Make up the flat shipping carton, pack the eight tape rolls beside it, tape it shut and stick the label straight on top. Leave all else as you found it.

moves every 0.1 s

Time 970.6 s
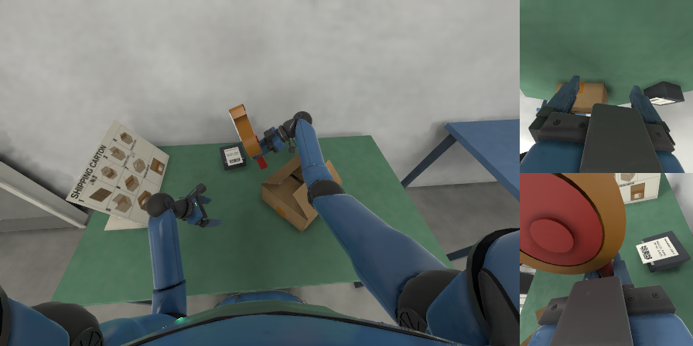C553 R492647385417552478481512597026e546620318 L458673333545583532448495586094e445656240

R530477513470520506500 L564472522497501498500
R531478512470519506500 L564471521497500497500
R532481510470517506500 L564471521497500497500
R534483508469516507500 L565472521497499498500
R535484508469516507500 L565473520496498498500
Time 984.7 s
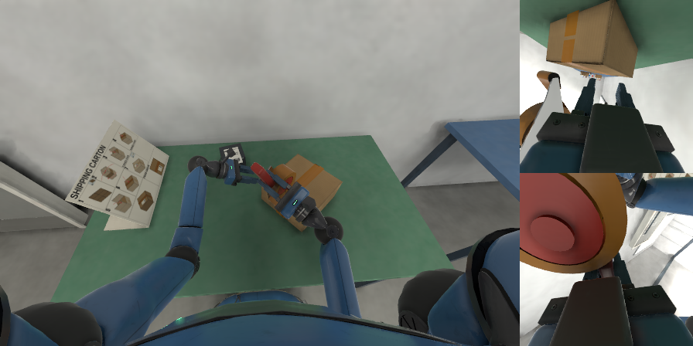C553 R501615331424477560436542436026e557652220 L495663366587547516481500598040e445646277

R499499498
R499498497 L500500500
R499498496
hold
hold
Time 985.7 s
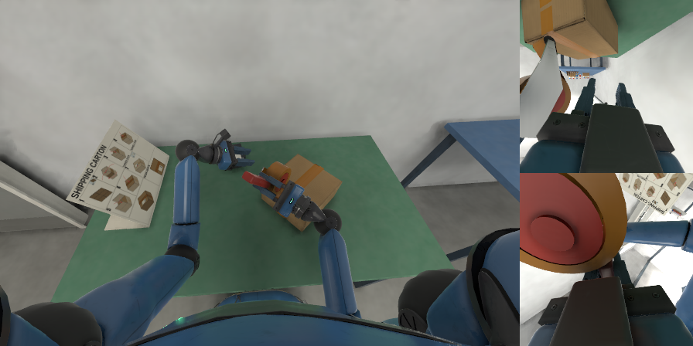C553 R497619332415482550450557435026e555655231 L490639372580548535470481593040e445645280

R478537514524475471500 L466445494520507515500
R479537514525475471500 L457451487520507517500
R480537513526475472500 L449458481519505516500
R482537512527475473500 L444468475517501513500
R484536512528475474500 L441479471514496510500
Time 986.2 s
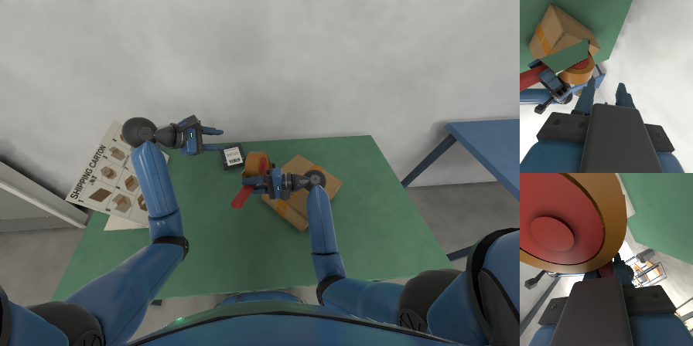C553 R484642340403524500523593470026e551654264 L464610363567555551489440579040e435641285

R485536514528475476500 L441493468510491507500
R486536516528475477500 L443508465506489505500
R487535516529474478500 L452527464500489502500
R488534517529472479500 L463543463494489500500
R488532517528471481500 L477556465488491498500
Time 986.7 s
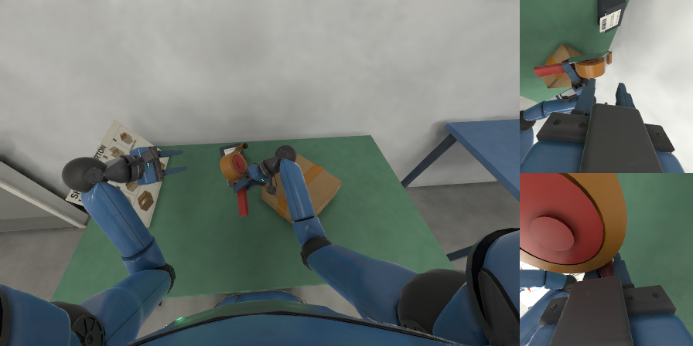C553 R476663348429568479557572539026e541645287 L437618344550556566478434572040e430650264

R489531517528471483500 L490563469485493496500
R489530518528470484500 L500567473483494494500
R489529518527468484500 L507568476483495494500
R488526517525466486500 L511568478483496495500
R488524516523465487500 L512562480485496495500
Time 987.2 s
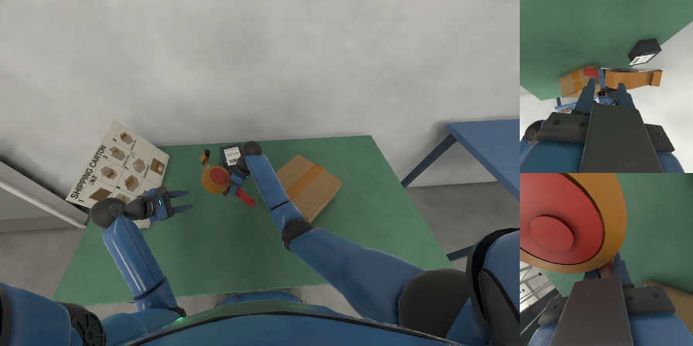C553 R470680358467594488529523593026e527636295 L437655330550569552464461585040e443656241

R487522514522464488500 L508537487491497497500
R487519512520463489500 L502511495
R486515508517462489500 L500500499499500500500
R485512505515461490500
R484508501513460490500
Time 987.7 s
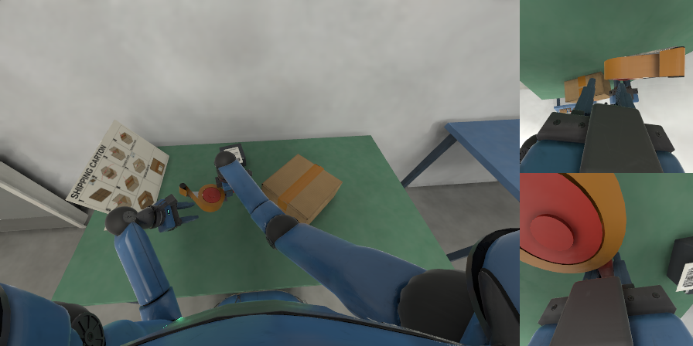C553 R462691363493599508458489590026e515631295 L439664327551572548461470587040e446656236

R484504498510459490500
R484501496508459491500
R485500495506458491500
R487498494504458492500
R489497494503458493500 L500500500
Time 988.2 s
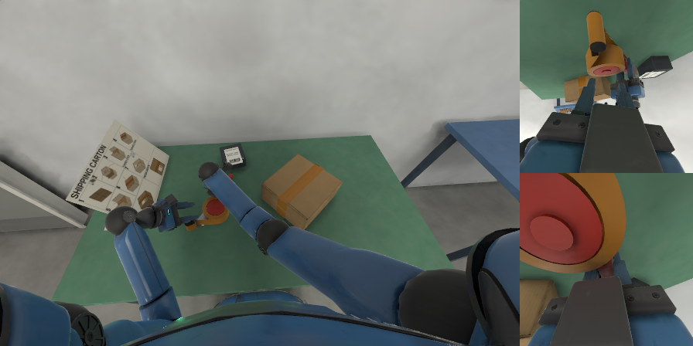C553 R454692362499598522405492529026e510631291 L439664327551572548461470587040e446656236

R493497495502458494500
R495500496502460494500
R497516498501476497500
R499531499499492499500
R501528499
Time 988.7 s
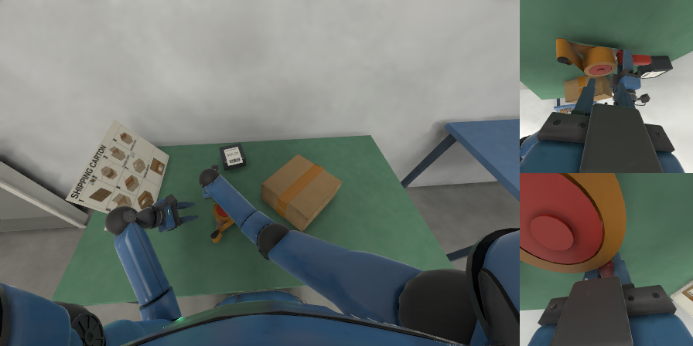C553 R451700361494597524403500475026e510632290 L439664327551572548461470587040e446656237

R500517499500500500534
R500507499
hold
hold
R501502499
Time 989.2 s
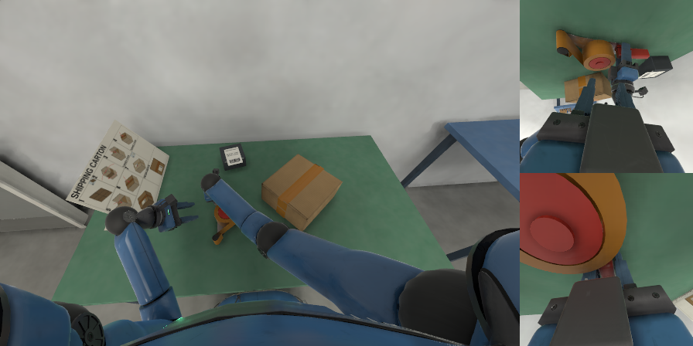C553 R451704361494597524403500474038e510632290 L439664327551572548461470587040e446656237

hold
hold
hold
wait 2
R501479500
R501460501499500500500
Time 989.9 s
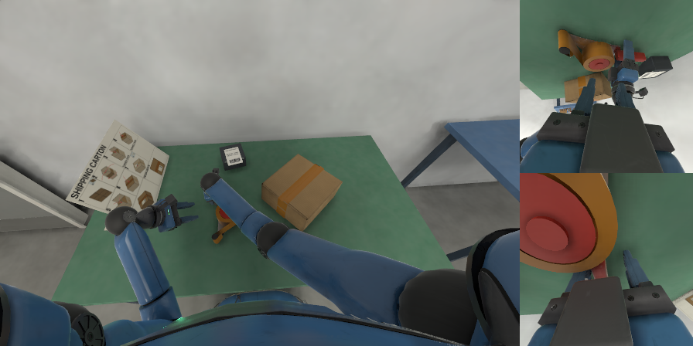C553 R451701360494597524403500474060e510632290 L439664327551572548461470587040e446656236

R501462503498500503500
R506475505498500504500
R521482504499498501500
R533486502500496499500
R524492500
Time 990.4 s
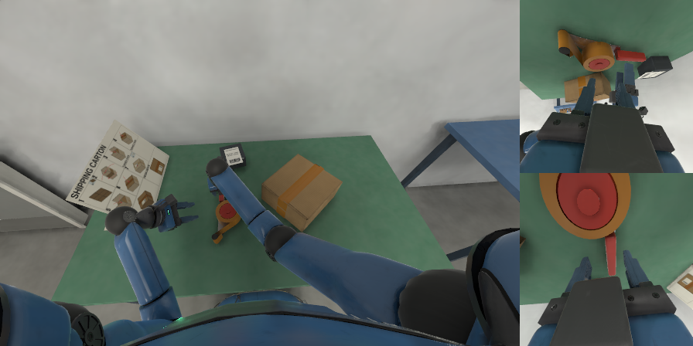C553 R459686362490597522404497471060e517636289 L439664327551572548461470587040e446656236

R509497500500499499500
hold
R499500500
hold
hold
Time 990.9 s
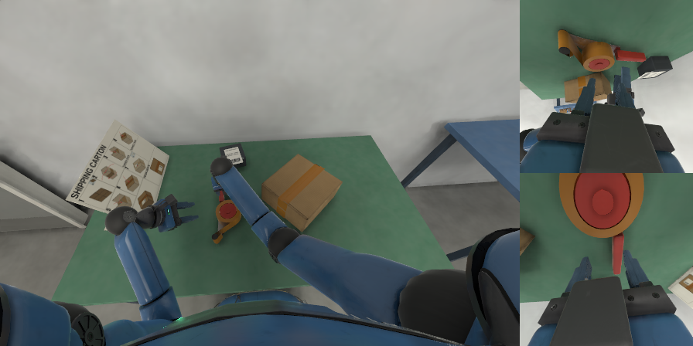C553 R462686362491597522405498470060e518637288 L439664327551572548461470587040e446656237

R501500501
R502500501
hold
hold
hold
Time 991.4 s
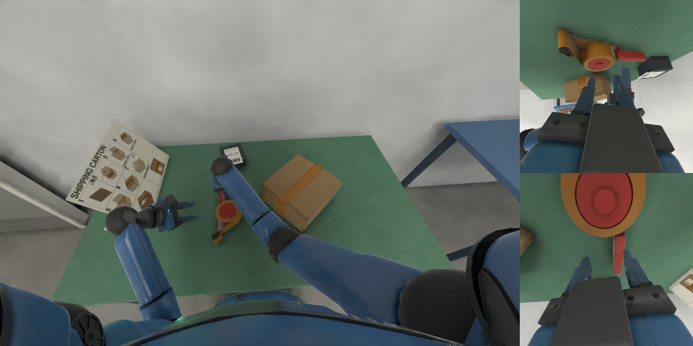C553 R462686362491597522404498470060e518637288 L439664327551572548461470587040e446656237

B502500495
B508500481
B515500464
B520499453
B521499452
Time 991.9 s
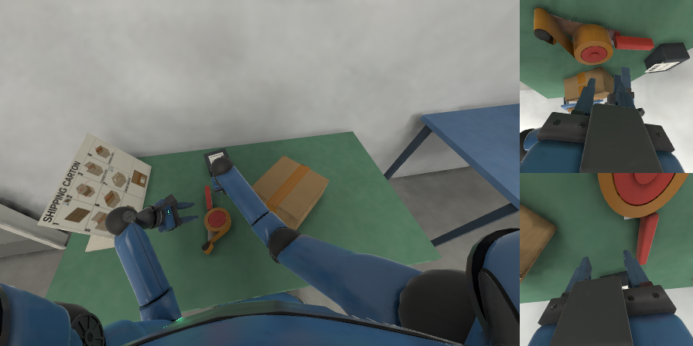C553 R462686363491597522404498470060e517637288 L439664327551571548461469587040e446656234

B517499462
B508499479
hold
hold
hold
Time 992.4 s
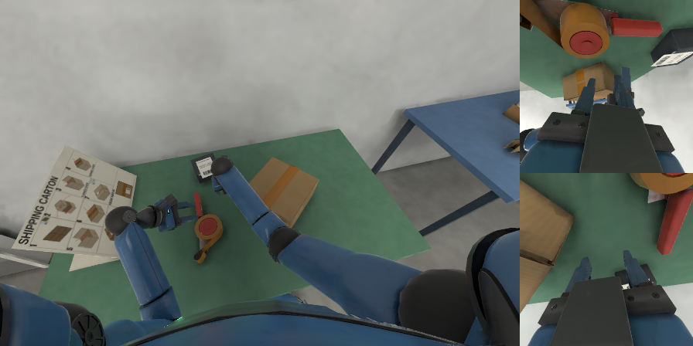C553 R462685363491597522405498470060e518637290 L439664327551571548461469587040e446656238

hold
hold
hold
hold
hold
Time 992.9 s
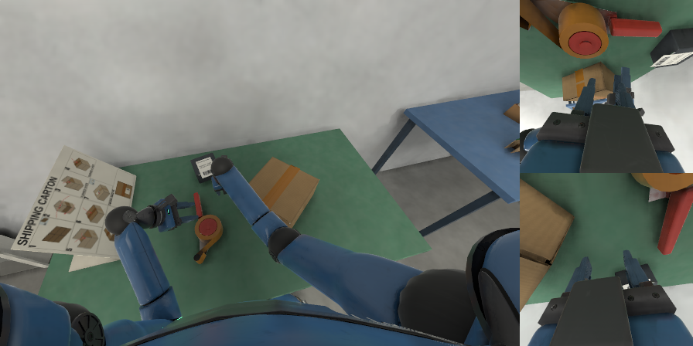C553 R462686362491597522404498470060e518637288 L439664327551572548461470587040e446656236

hold
R507477506500519505500 L502505511510509515492
R514457511500536510500 L503510523519518530500
R518458504500536510500 L504510526521521535500
R520468492499531509500 L504509526520522536500
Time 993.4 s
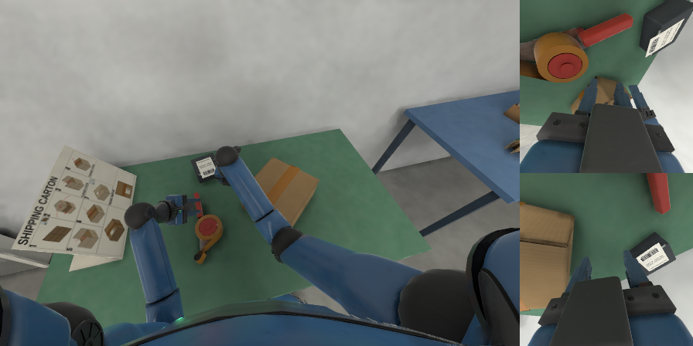C553 R468670364489596526402485515060e520638288 L440668336532576556503440580032e446656235

R524477479498527509500 L504509524517523537500
R528486468497525509500 L503509523515523538500
R534496456495525510500 L503508524513523539500
R539505449494525511500 L504508524511523540500
R542514448494519509500 L504508523509523540500
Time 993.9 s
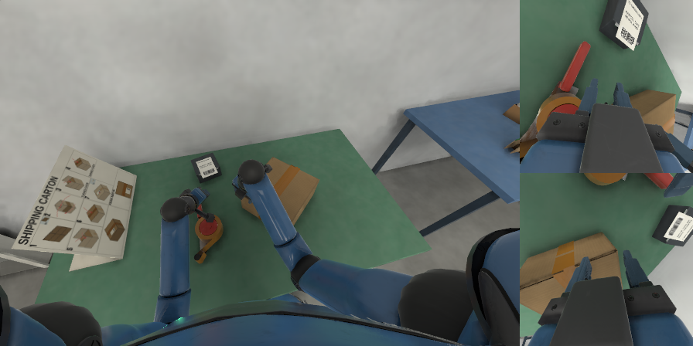C553 R486667343483595525425471559060e534649274 L442673350502575567575455548032e446656235

R541521451495510507500 L504508523507523540500
R535526459498497503500 L503507523505522541500
R528529466502485500500 L502506523503521542500
R517530470506471498500 L502507523501520543500
R508528473508464497500 L503507522501519543500
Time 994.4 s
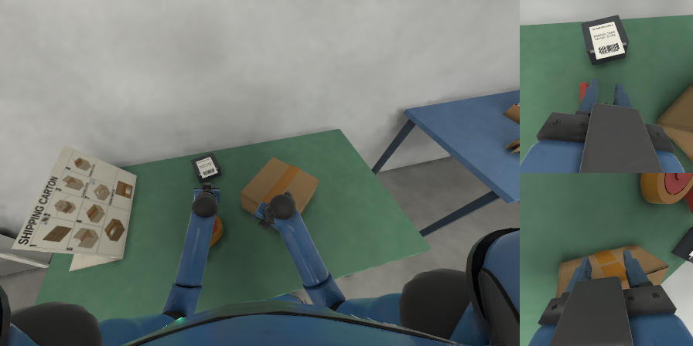C553 R501682323474594522412468536060e552656248 L443677363475562575596527509032e446656240

R503518483506476498500 L503507521500517543500
R501506494502492499500 L502507521498516543500
L502507521497515543500
L501508520497514544500
R500500500500500500500 L499510519497514544500
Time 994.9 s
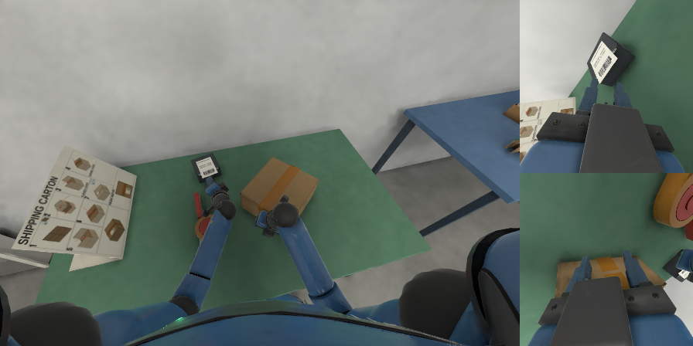C553 R502685320473594522408468522060e555656242 L444682374457536583542589483032e449655248

L498510516497512541500
L498506508499507525500
L500501502500502508500
L499500500
hold
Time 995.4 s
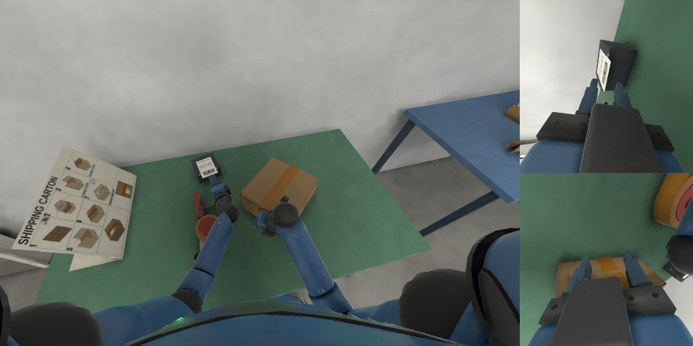C553 R502685320473594522408468522060e555656242 L443684377455524586511597478032e450655252

L498500502
L493504512
L488508522
L488506522
L492502516
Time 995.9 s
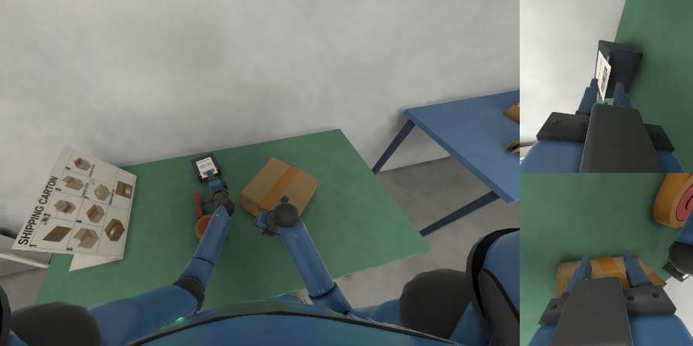C553 R502685320473594522408468522060e555656242 L439687386454524586511597479032e450653258

L496500508
hold
hold
L500500500500501500468
L500500500
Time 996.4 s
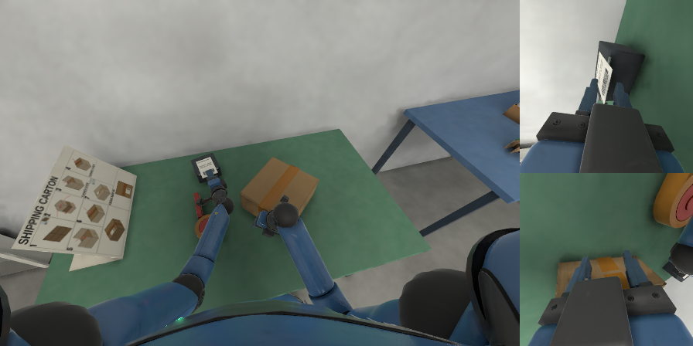C553 R502685320473594522408468522060e555656242 L438687387455524586511597478032e450653261

L500500500500500500500
hold
hold
hold
hold
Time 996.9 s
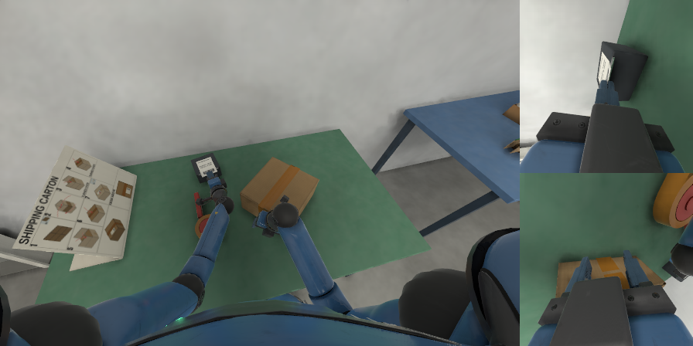C553 R502685320473594522408468522060e555656242 L438686388455523586511597480000e450653261

hold
hold
R501493501496518508480 L501499498497500499500
R502485501493537516500 L502491496496500498500
R504482501491543518500 L505479491496500498500
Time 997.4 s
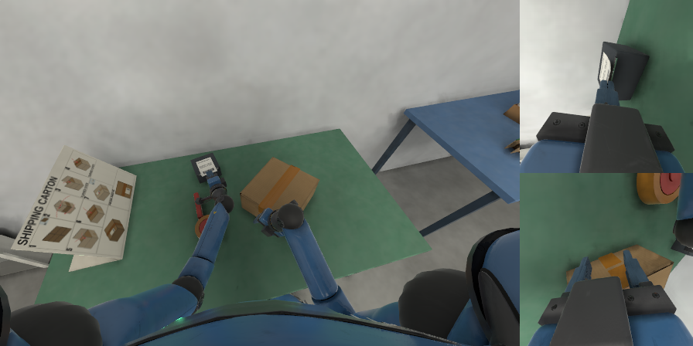C553 R502681320467591526428458555060e557656239 L439683386455526585512596477000e450653259

R504482500490542519500 L507470486496500498500
R504483500490542520500 L509463481495500497500
R504484501489541520500 L511460477494500497500
R505486503488541521500 L513462474494500498500
R505487504487540522500 L517466474495501498500
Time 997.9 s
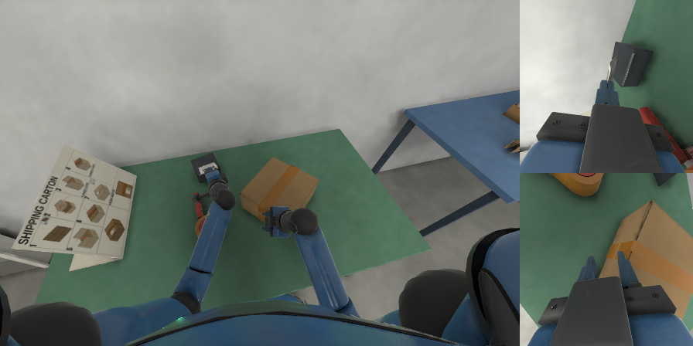C553 R505672321458583537508462592040e559655233 L445663374457537583517593467000e449655250

R506488503486539522500 L533473483495511498500
R507489504486539522500 L549478495494522498500
R507490505486539523500 L555480500494527498500
R508491506485539524500 L557480500495529499500
R508492506484538525500 L557481499496530500500
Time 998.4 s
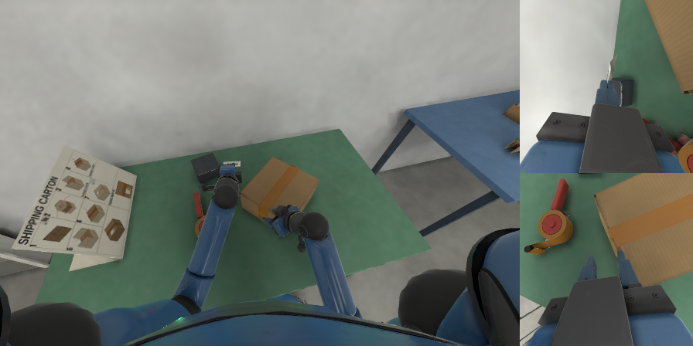C553 R509666324455575548578507563040e560654227 L473651371497546588501589454000e450655249

R508493505484537525500 L556482498497530500500
R508493505484536526500 L554486497497530500500
R509494506484536527500 L551491496496529501500
R509495506484536527500 L548499495493528502500
R509495506484535527500 L544505495492526503500
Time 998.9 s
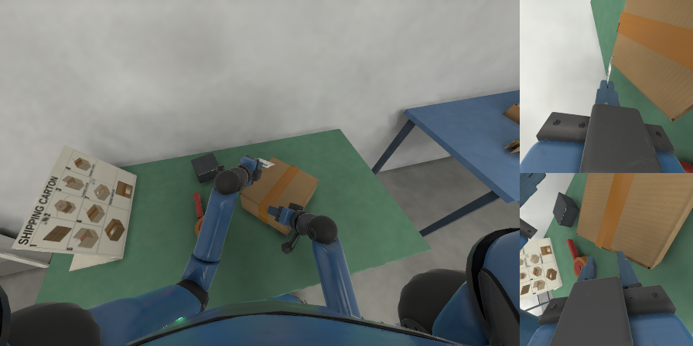C553 R514663327455569557580559492040e559653223 L501646369541555573473584453000e453653259

R509496507484534528500 L526504497495516502500
R510497506485534529500 L508502499498506501500
R509498505485534530500
R509498505485533531500
R510500506485532531500
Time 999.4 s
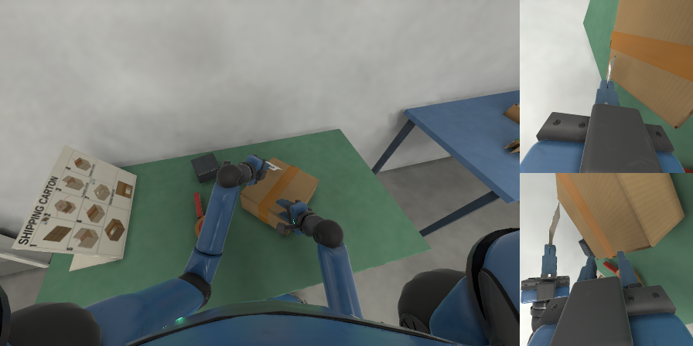C553 R518662331456563565523577441040e559652219 L506647368547557567467582453000e455652263

R510501507485532532500
R510502507485532533500 L500500501
R510502506486531533500
R510503505486530533500
R510503505486530534500
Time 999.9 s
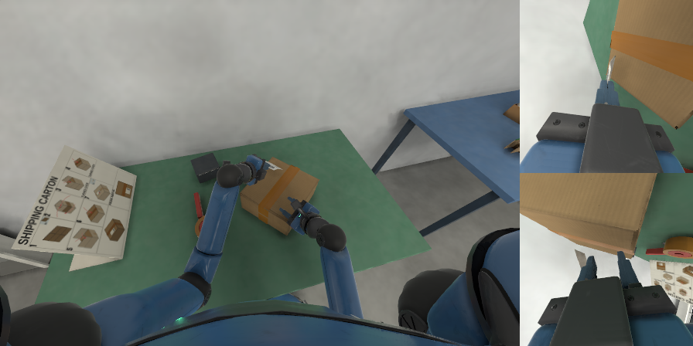C553 R524663334461556573434538435040e557650215 L505647368547558567467582453000e455652263

R510503506486530534500
R510503505488527532500
R506502503493517520500
R502501501497506507500
hold
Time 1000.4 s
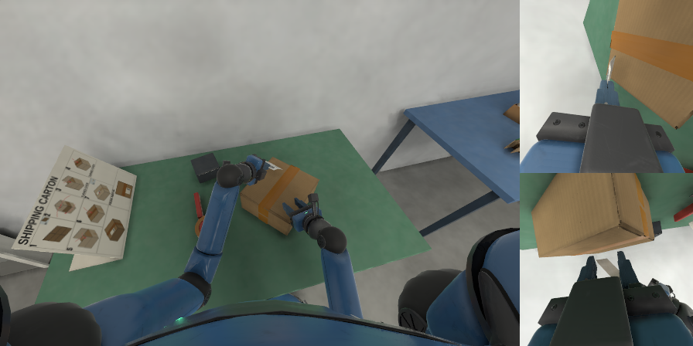C553 R528664336464553577409499458040e556650213 L505647368547558567467582453000e455652263

hold
hold
hold
L501500500
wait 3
R500509500 L501513502
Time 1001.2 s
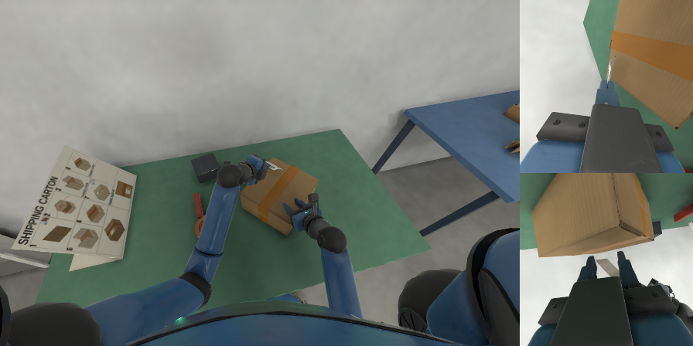C553 R528665336464553577409500458040e556650213 L506647368547557567467582453000e455652263

R500518500 L500526502500499500500
R500519500500499500500 L497528496
R500514500 L493524491
R500508499 L492521489
L493520490
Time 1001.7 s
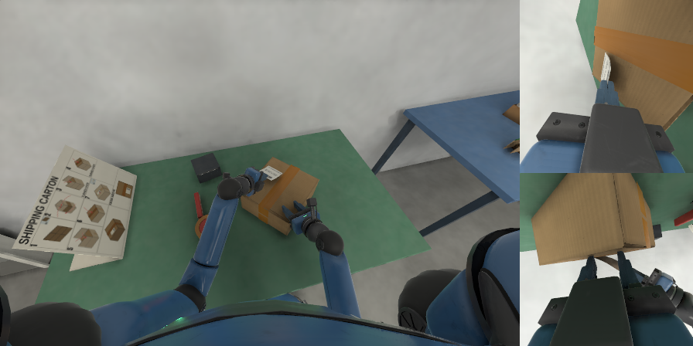C553 R528671337464552578410500457040e556649213 L503661365546557567467582453000e452654256

L495520493
L496519496
L498516498
L499512499
hold
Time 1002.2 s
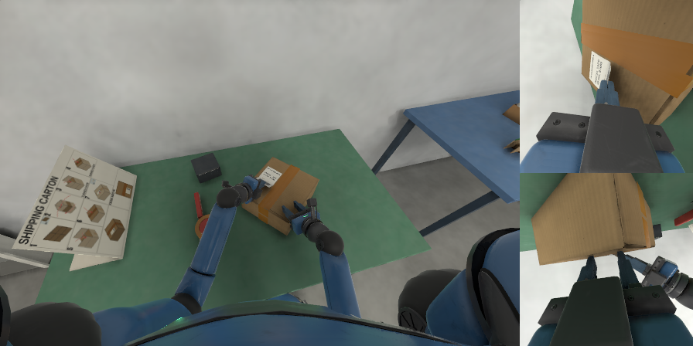C553 R528671337464551578410500457040e556649212 L502669363547557568468582453000e450655250

L499501500499500500513
hold
hold
hold
L499499498
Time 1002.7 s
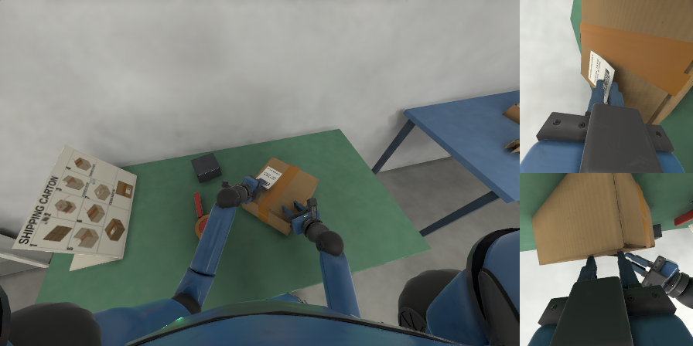C553 R528670337464551578410500457040e556649212 L501669363547557567468582453014e450655250

L492499488
L485498480
L492491489497500503500
L505484507494500505500
L521488531492500506500
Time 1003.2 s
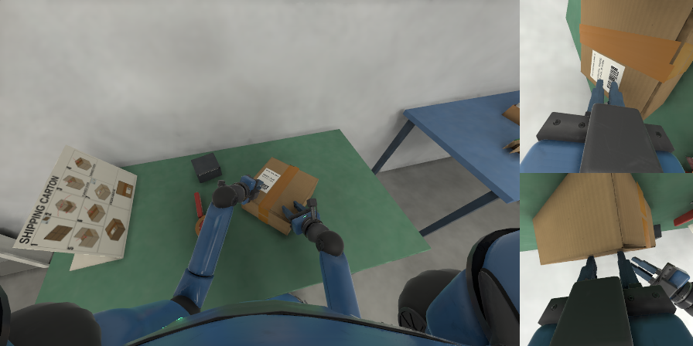C553 R528671337464551578409500457040e557649213 L500664361544563564464578448014e450655250

L533497547490500506500
L537506552491500506500
L533514546493500506500
L519516528496500503500
L506515508
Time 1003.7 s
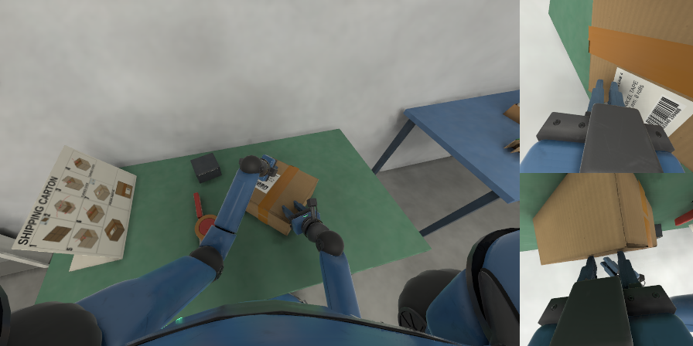C553 R528670337464551578409500458040e556649212 L514670381538574555458567439014e462645277

L493510491500500500500
L485505479
L479505472
L476505468
L476505467
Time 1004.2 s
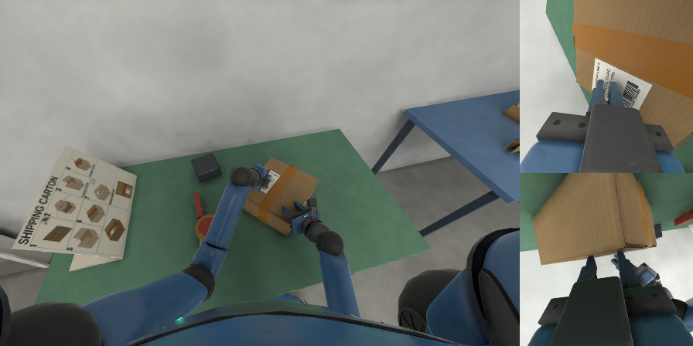C553 R528671337464551578410500457040e556649212 L506670369538574556458568440012e457650267

R499505500498500499500 L477502468
R499491500 L481487476500500500500
R499477500 L488472485502500498500
R500478501 L495477493
R501492500 L499492498
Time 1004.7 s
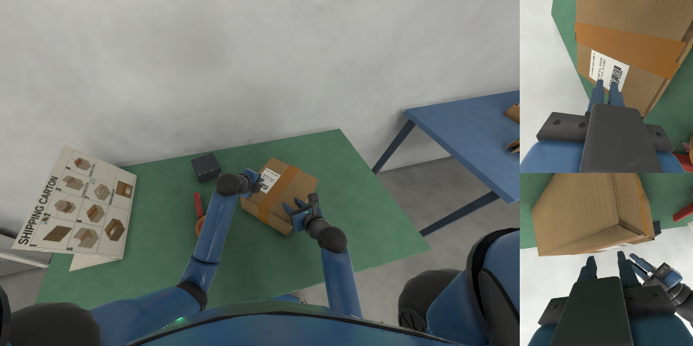C553 R528664336464553577410500457040e556650213 L499662360540572557459569441014e453653257

hold
hold
hold
hold
R513505501492494500540 L474494496497494497537
R527509501486487501540 L448489493494487494500
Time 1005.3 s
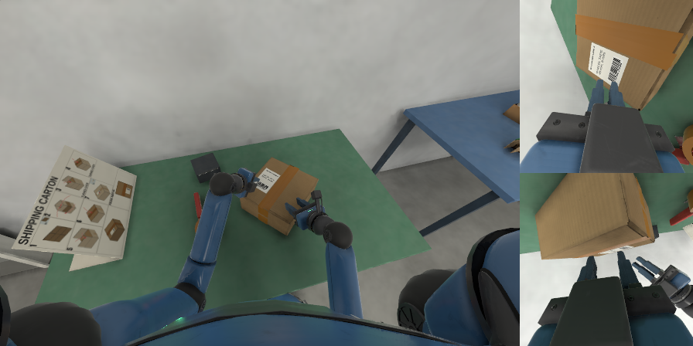C553 R531665337459559570412496452040e553651216 L491660359538573557465569436014e451654257

R533510500487482503540 L437488492493484492500
R536513497490480505540 L433489492492483491500
R535516496495482506540 L431489492492483491500
R529520497501485505537 L430488491493482491500
R523529501506487503500 L429487490493481491500
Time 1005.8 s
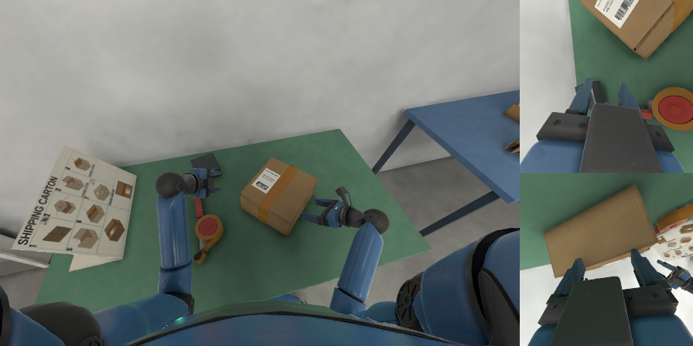C553 R548673335437560548431484429086e549656238 L458654354533574559497563422051e444654252

R518538507509489501500 L427487489494481491500
R510540510512491500500 L427488490494481491500
R502536511513493499500 L427489491494480491500
R498524509509495499500 L427489490495480491500
R499510504504498499500 L427488489496481491500
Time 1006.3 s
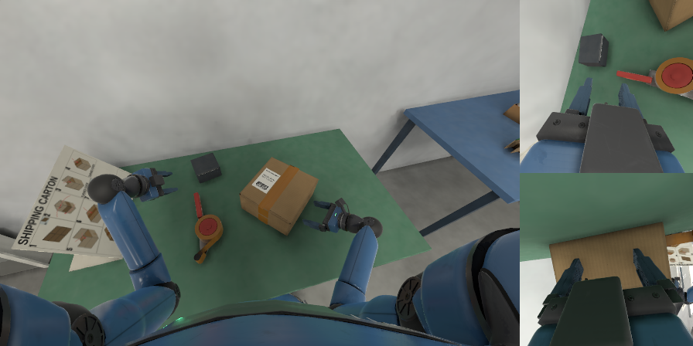C553 R552692340428550548444500417094e552656244 L414647347524575562540551423051e434653257

L427488489496481490500
L427488489496481490500
L427488489497482490500
L428488488497482490500
L428488488496481490500
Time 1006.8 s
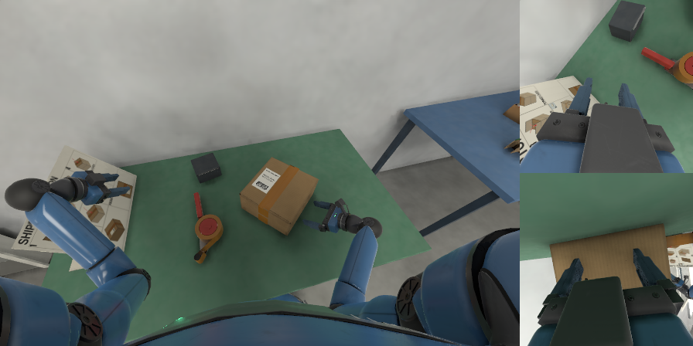C553 R552692340428550549444500417094e552656244 L374641340517575564573534441051e415647263

L429488488496481489500
L429488487496481487500
L429489487496480486500
L431490487495479485500
L433491486494478482500
